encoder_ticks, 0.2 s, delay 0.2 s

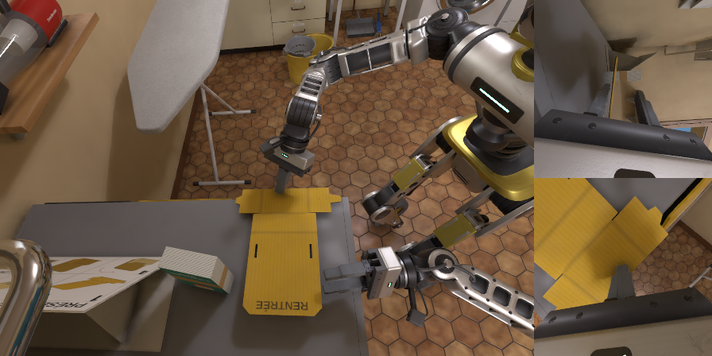R joints 64 32 -56 97 -122 82 21, 551 -100 911, 43 27 -86, 53 -85 0, 0. L joints 29 47 -46 119 -29 -40 -27, 552 165 968, 97 -23 5, -10 -25 96, 44. Torso joints 349. Base. Camera 649 262 1552, -10 -53 -84, -93 36 -11
2776,2412,1409,3150,660,2986,2287,0,2374,2586,1521,3401,1721,1597,1736,44,349,0,0,2048

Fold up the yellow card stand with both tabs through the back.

2764,2435,1413,3167,665,2981,2282,0,2373,2583,1520,3395,1718,1600,1737,44,349,0,0,2048
